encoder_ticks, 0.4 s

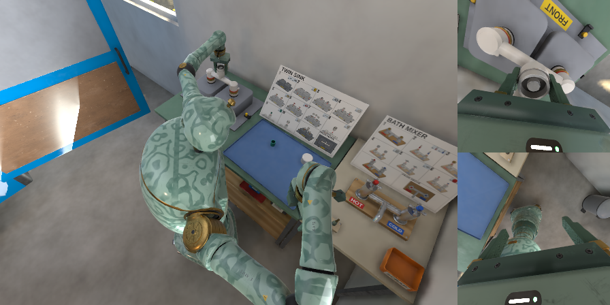R joints 129 48 -88 120 -103 125 -148, 364 -193 380, 0 0 -100, 0 -100 0, 110. L joints 110 107 -89 62 123 -121 -122, 196 771 227, 1 2 -100, -88 47 0, 55. Torso joints 306. Base. Camera 141 -414 1067, 4 56 -83, 99 -10 -3
3517,2596,1041,3417,874,3466,360,110,3297,3261,1030,2759,3445,677,665,55,306,0,0,2048

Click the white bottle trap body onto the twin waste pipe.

3520,2591,1042,3413,875,3468,359,110,3292,3257,1032,2751,3445,679,661,40,305,0,0,2047
